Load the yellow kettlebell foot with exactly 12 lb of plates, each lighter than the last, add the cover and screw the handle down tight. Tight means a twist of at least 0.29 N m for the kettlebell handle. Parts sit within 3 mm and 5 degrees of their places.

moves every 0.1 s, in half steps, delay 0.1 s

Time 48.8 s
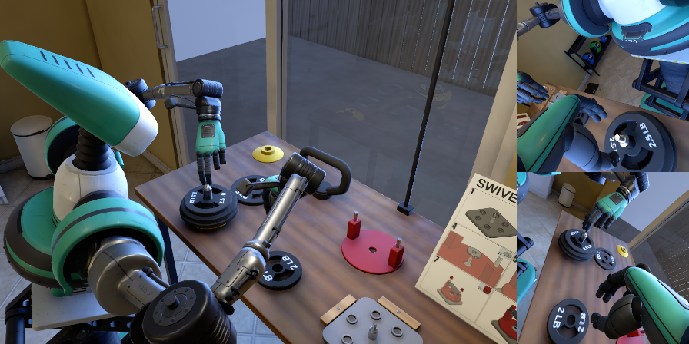C534 R508651426499600505477495597024t515527624i523566625m506567625r490540566l479539559e473620330 L463657483500600500492500600057t515489624i524418626m507417625r490460566l478461560e406633557

R550488404496520500500 L579512418500480500500e588490467
R550488404496520500500 L577530419498482499500e585498460
R550488404496520500500 L574542422498482499500e577502459
R550488404497520501500 L573550424499480497500e572504456
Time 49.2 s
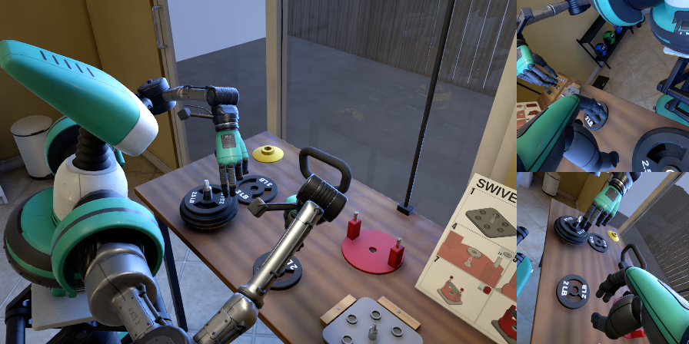C534 R518649405500600503492497600024t515527624i523566625m506567625r490540566l479539559e468631324 L479660466499600500479500598057t515489624i523418626m506417625r490460566l478461560e424632548

R550488404496520500500 L573552424499480497500e567504453
R550486404496520500500 L573552424499482497500
R550486404496520500500 L572552425499482497500
R545488412496518500500 L569556426499482497500
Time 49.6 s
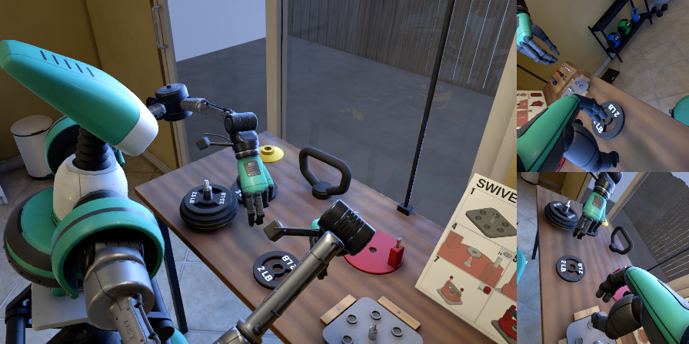C534 R528647385500600502506498600024t515527624i523566625m506567625r490540566l479539559e465636322 L494671449499600500466499594057t515489624i523418626m506417625r490460566l478461560e438633536

R538490427497516498500 L568560428499482497500e554512435
R528492446497512498500 L556566443499482497500e542514446
R517494466498508499500 L538570463499482497500e526520464
R508496484 L518562483499488497500
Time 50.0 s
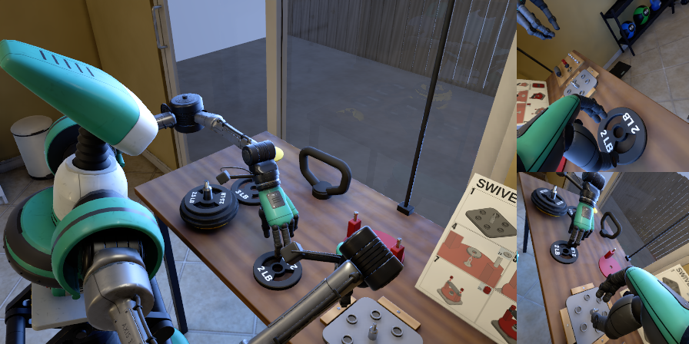C534 R535646370500600501517499599024t515527624i523566625m506567625r490540566l479539559e465637322 L506683435499600500454499589057t515489624i523418626m506417625r490460566l478461560e447636524

L506542494499492497500
L500524500
hold
hold
